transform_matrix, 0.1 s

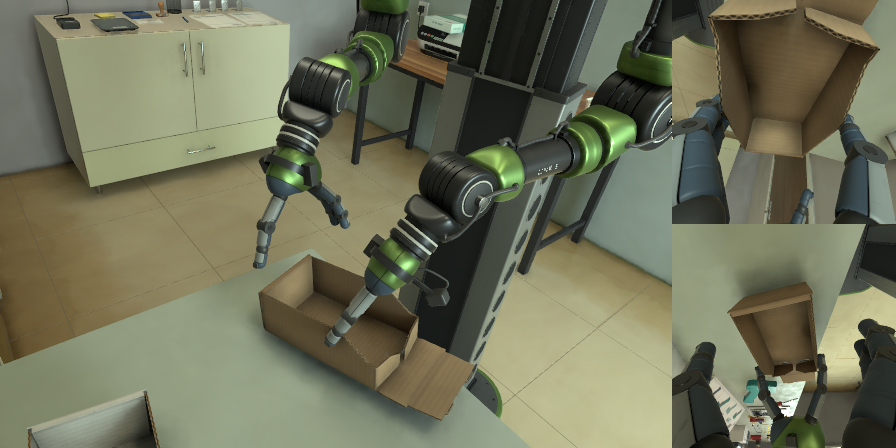R 404 -80 147, 1 24 -97, -100 8 1, 126, tips 0 -85 139, 12 84 141, -12 84 141. L 414 47 97, 0 -36 -93, 99 13 -5, 121, tips 0 70 147, 12 -68 148, -12 -68 148. Base. Camera 861 321 592, -67 -49 -56, -64 76 9
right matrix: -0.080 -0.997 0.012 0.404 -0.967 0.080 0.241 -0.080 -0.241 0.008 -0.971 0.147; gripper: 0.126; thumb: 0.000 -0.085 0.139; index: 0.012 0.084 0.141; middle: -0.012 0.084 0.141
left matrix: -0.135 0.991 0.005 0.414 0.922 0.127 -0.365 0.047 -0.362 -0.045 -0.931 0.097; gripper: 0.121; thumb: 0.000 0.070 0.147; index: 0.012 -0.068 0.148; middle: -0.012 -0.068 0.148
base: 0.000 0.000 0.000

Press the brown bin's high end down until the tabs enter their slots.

right matrix: -0.080 -0.997 0.013 0.406 -0.967 0.080 0.241 -0.063 -0.242 0.007 -0.970 0.129; index: 0.012 0.084 0.140; middle: -0.012 0.084 0.140
left matrix: -0.049 0.998 0.039 0.415 0.937 0.059 -0.344 0.039 -0.346 0.020 -0.938 0.087; gripper: 0.105; thumb: 0.000 0.045 0.152; index: 0.012 -0.045 0.152; middle: -0.012 -0.044 0.153
